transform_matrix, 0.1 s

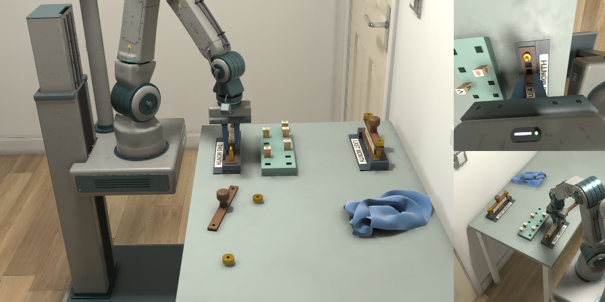R 337 -134 833, 0 1 -100, -100 -1 0, 17. Camera 405 -1619 1594, -5 88 -47, 100 3 -4
matrix: 0.005 -1.000 0.003 0.337 -1.000 -0.005 0.006 -0.134 -0.006 -0.003 -1.000 0.833; gripper: 0.017

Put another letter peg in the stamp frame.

matrix: 0.005 -1.000 0.004 0.337 -1.000 -0.005 0.007 -0.134 -0.007 -0.004 -1.000 0.831; gripper: 0.000
